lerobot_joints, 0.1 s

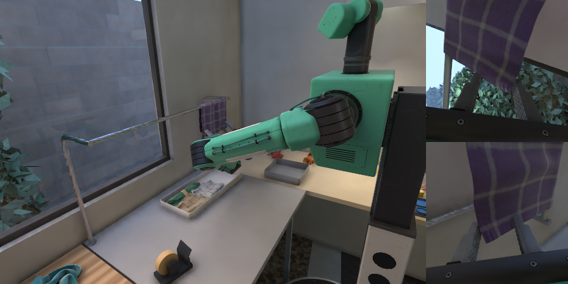R joints 56 35 -94 89 -71 -88 29, 701 -204 340, 78 -12 61, -60 10 79, 46. L joints 70 12 -114 81 -57 -97 32, 692 3 344, 79 -3 61, 61 -2 -79, 46. Torso joints 793. Base. Camera -39 913 730, 56 -75 -34, -81 -58 -5
{"right_j1.pos": 56.4, "right_j2.pos": 35.3, "right_j3.pos": -93.5, "right_j4.pos": 89.1, "right_j5.pos": -71.3, "right_j6.pos": -88.2, "right_j7.pos": 29.5, "right_grip.pos": 42, "left_j1.pos": 69.7, "left_j2.pos": 12.3, "left_j3.pos": -113.9, "left_j4.pos": 81.1, "left_j5.pos": -57.4, "left_j6.pos": -97.5, "left_j7.pos": 32.0, "left_grip.pos": 42, "t1.pos": 793.0, "forward.pos": 0.0, "left.pos": 0.0, "turn_left.pos": 0.0}

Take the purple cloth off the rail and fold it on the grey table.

{"right_j1.pos": 56.9, "right_j2.pos": 35.6, "right_j3.pos": -93.1, "right_j4.pos": 89.4, "right_j5.pos": -70.9, "right_j6.pos": -87.4, "right_j7.pos": 29.2, "right_grip.pos": 34, "left_j1.pos": 70.3, "left_j2.pos": 12.5, "left_j3.pos": -113.5, "left_j4.pos": 81.4, "left_j5.pos": -57.1, "left_j6.pos": -96.8, "left_j7.pos": 31.7, "left_grip.pos": 36, "t1.pos": 793.0, "forward.pos": 0.0, "left.pos": 0.0, "turn_left.pos": 0.0}
